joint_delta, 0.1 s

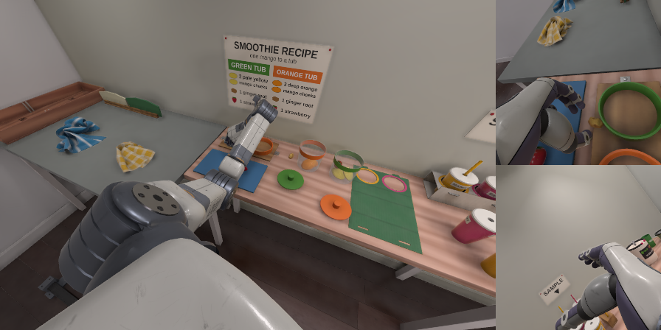R joints -10 26 44 131 -103 40 -134, 459 -388 355, 71 70 -2, 66 -66 36, 96, tips 15 -12 123, 21 106 124, 4 106 125, -13 107 122, -28 104 102. L joints 37 25 10 70 -28 -115 112, 518 592 67, 18 21 -96, 79 -61 1, 35, tips 15 -22 124, 24 -72 125, 6 -72 126, -10 -40 66, -21 -39 60. Torso joints 665. Base. Head 48 45. Camera 104 61 598, 47 53 -71, 75 -67 0

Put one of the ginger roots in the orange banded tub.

R500500500501500500500500 L489504501512512512480501t500500500i500500500r500500500l500500500 B500500500
